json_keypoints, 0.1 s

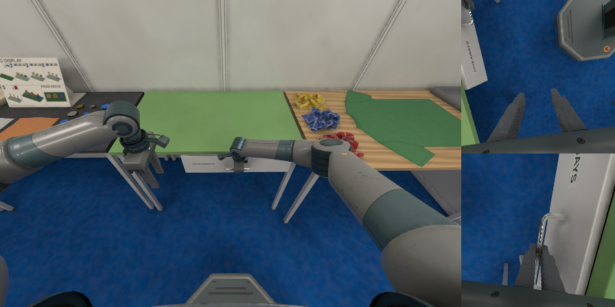R 701 -36 697, 26 0 -97, 97 2 26, 10. L 475 264 953, 1 0 -100, -100 -2 -1, 51. Base. Head 0 48. Camera 133 2 1467, 67 0 -74, 0 -100 0
{"right": {"points": [670.0, -36.2, 813.1, 686.3, -36.0, 693.3, 715.2, -35.4, 701.0]}, "left": {"points": [474.2, 264.3, 1073.1, 439.6, 263.8, 952.9, 510.5, 265.0, 953.4]}, "base": [0.0, 0.0, 0.000], "head": [0.001, 0.838]}

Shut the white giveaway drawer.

{"right": {"points": [680.4, -36.2, 814.4, 700.0, -36.1, 695.3, 726.0, -35.7, 702.6]}, "left": {"points": [474.8, 264.3, 1072.9, 440.1, 263.9, 952.6, 511.0, 265.0, 953.1]}, "base": [-0.2, 0.0, 0.000]}
